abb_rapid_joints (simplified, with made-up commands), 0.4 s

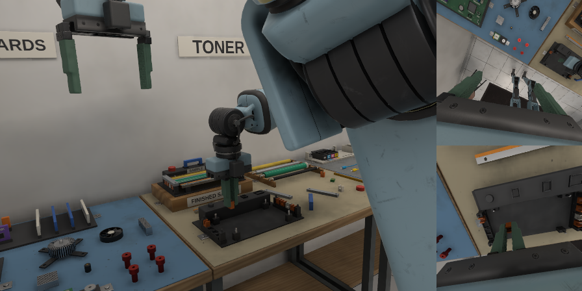R joints 100 16 -97 90 -99 81 90, 472 -33 74, -1 0 -100, -25 -97 1, 11. L joints -4 139 36 107 133 -80 39, 426 284 387, 0 0 -100, 0 -100 0, 110. Torso joints 459. Base. Camera -39 533 384, 68 -70 -21, -73 -69 -5
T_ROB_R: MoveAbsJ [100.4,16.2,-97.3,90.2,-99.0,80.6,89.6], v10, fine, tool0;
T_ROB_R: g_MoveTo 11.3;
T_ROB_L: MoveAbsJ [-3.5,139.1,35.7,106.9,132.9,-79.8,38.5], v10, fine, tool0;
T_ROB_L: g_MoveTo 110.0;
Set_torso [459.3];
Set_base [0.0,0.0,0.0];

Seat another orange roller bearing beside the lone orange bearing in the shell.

T_ROB_R: MoveAbsJ [98.5,5.0,-96.7,77.4,-99.5,80.0,89.6], v200, fine, tool0;
T_ROB_R: g_MoveTo 0.3;
Set_base [0.0,-0.2,0.0];
